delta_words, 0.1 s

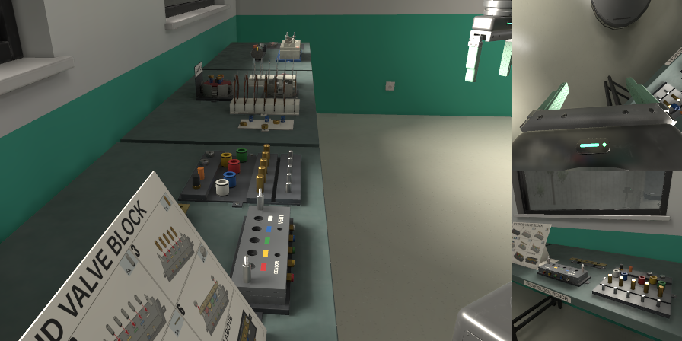R 513 193 982, 0 100 0, -86 0 -51, 110. Base. Camera 1316, 0 40 92, 100 1 0

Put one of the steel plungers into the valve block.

R left 1 B501499502
